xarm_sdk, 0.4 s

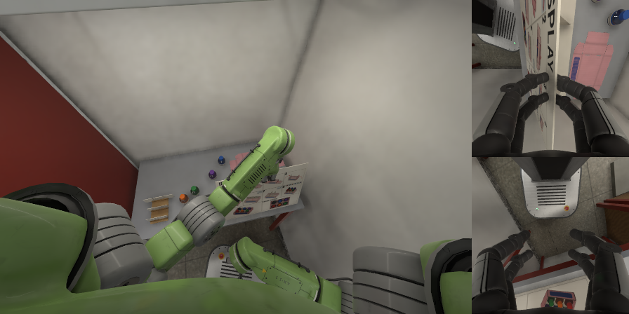R 132 -13 76, 0 0 -100, 1 100 0, 60, tips 18 -38 147, 18 37 147, -18 37 147, -18 -38 147. L 439 -68 274, 8 3 -100, 94 34 8, 0, tips 18 5 146, 18 -9 146, -18 -9 146, -18 6 145. Base. Camera 102 8 883, 56 8 -82, 13 -99 0
right.set_servo_cartesian([131.6, -13.4, 76.1, 179.9, 0.0, 179.5])
right.set_gripper_position(403)
right.move_thumb(18.4, -38.3, 146.6)
right.move_index(18.4, 37.4, 146.8)
right.move_middle(-18.4, 37.4, 146.8)
right.move_ring(-18.4, -38.0, 146.6)
left.set_servo_cartesian([439.2, -68.3, 274.2, 175.2, 0.0, 109.9])
left.set_gripper_position(0)
left.move_thumb(18.4, 4.9, 145.9)
left.move_index(18.4, -9.2, 146.0)
left.move_middle(-18.4, -8.8, 146.0)
left.move_ring(-18.4, 5.7, 145.4)
base.move(0.0, 0.0, 0.0)

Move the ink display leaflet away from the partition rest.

right.set_servo_cartesian([131.8, -13.3, 76.1, 179.8, 0.0, 179.5])
right.set_gripper_position(405)
right.move_thumb(18.4, -38.2, 146.7)
right.move_index(18.4, 37.7, 146.8)
right.move_middle(-18.4, 37.7, 146.8)
right.move_ring(-18.4, -38.4, 146.8)
left.set_servo_cartesian([398.9, -83.2, 290.0, 170.8, 0.1, 109.9])
left.move_thumb(18.4, -13.6, 135.0)
left.move_index(18.4, 19.5, 129.4)
left.move_middle(-18.4, 18.6, 130.4)
left.move_ring(-18.4, -20.3, 129.3)
base.move(-0.1, -0.1, 0.0)
